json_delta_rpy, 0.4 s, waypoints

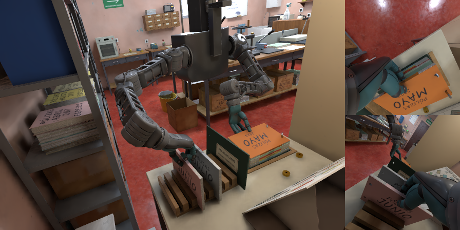R 493 -528 140, 1 11 -99, 12 99 11, 9, tips 15 35 125, 24 59 126, 6 59 126, -10 40 66. L 453 -141 67, 89 -16 -43, 44 1 90, 5, tips 12 -32 124, 22 -52 125, 5 -53 126, -13 -56 123. Base. Camera 918 -785 569, -78 43 -45, 54 83 -12

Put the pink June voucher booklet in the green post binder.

{"right": {"position": {"x": 0.0, "y": -0.7, "z": 0.3}, "grip": 0.00, "thumb": {"thumb_x": 1.9, "thumb_y": 17.9, "thumb_z": -6.6}, "index": {"index_x": -1.8, "index_y": -9.2, "index_z": -2.7}, "middle": {"middle_x": -0.9, "middle_y": -8.7, "middle_z": -3.4}, "ring": {"ring_x": 0.0, "ring_y": 0.0, "ring_z": -3.0}}, "left": {"position": {"x": 2.2, "y": -1.1, "z": 6.8}, "rotation": {"roll": 0.5, "pitch": 4.2, "yaw": -0.8}, "grip": 0.39, "thumb": {"thumb_x": 2.3, "thumb_y": 17.9, "thumb_z": 0.2}, "index": {"index_x": -4.4, "index_y": -24.4, "index_z": 0.2}, "middle": {"middle_x": -0.2, "middle_y": -20.5, "middle_z": -1.0}, "ring": {"ring_x": -0.1, "ring_y": -21.1, "ring_z": -1.0}}, "base": {"forward": 0.0, "left": 0.1, "turn_left": 0.0}}
